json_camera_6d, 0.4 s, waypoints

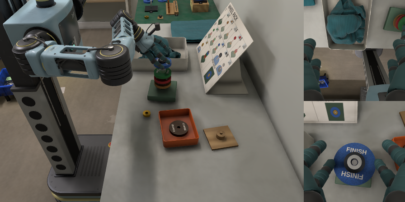R 50 -179 992, 73 52 44, -2 66 -75, 83, tips 18 -50 131, 19 49 131, -19 42 134, -19 -41 134. L 47 -498 1040, 3 75 66, -1 66 -75, 112, tips 19 66 131, 19 -66 131, -19 -66 131, -19 66 131. Base. Camera 716, -3 -75 -66
{"right": {"position": [0.050, -0.179, 0.992], "rotation": [0.684, -0.536, -0.494, -0.023, 0.662, -0.749], "gripper": 0.083, "thumb": [0.018, -0.050, 0.131], "index": [0.019, 0.049, 0.131], "middle": [-0.019, 0.042, 0.134], "ring": [-0.019, -0.041, 0.134]}, "left": {"position": [0.047, -0.498, 1.040], "rotation": [0.999, -0.014, -0.029, -0.013, 0.664, -0.748], "gripper": 0.112, "thumb": [0.019, 0.066, 0.131], "index": [0.019, -0.066, 0.131], "middle": [-0.019, -0.066, 0.131], "ring": [-0.019, 0.066, 0.131]}, "base": [0.000, 0.000, 0.000]}

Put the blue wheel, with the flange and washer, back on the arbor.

{"right": {"position": [0.050, -0.174, 0.996], "rotation": [0.685, -0.533, -0.497, -0.022, 0.666, -0.745], "gripper": 0.083, "thumb": [0.018, -0.049, 0.131], "index": [0.019, 0.050, 0.131], "middle": [-0.019, 0.031, 0.134], "ring": [-0.019, -0.030, 0.133]}, "left": {"position": [0.047, -0.498, 1.040], "rotation": [0.999, -0.015, -0.030, -0.013, 0.664, -0.747], "gripper": 0.112, "thumb": [0.019, 0.066, 0.131], "index": [0.019, -0.066, 0.131], "middle": [-0.019, -0.066, 0.131], "ring": [-0.019, 0.066, 0.131]}, "base": [0.000, 0.000, 0.000]}
